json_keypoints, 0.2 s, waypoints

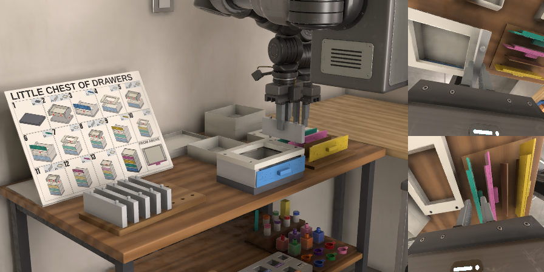R 448 -273 871, 0 0 -100, -100 6 0, 21. L 374 -78 916, 0 0 -100, -5 -100 0, 13. Camera -587 1286 1361, 65 -71 -28, -74 -68 0
{"right": {"points": [448.3, -272.9, 991.0, 468.5, -274.3, 871.0, 427.7, -271.9, 871.1]}, "left": {"points": [374.2, -77.2, 1036.1, 373.2, -94.0, 916.2, 374.8, -61.3, 916.1]}}

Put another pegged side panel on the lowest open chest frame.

{"right": {"points": [448.3, -273.1, 991.0, 468.4, -274.4, 870.9, 427.7, -272.1, 871.0]}, "left": {"points": [373.0, -77.4, 1032.5, 372.0, -87.8, 912.5, 373.5, -67.8, 912.4]}}
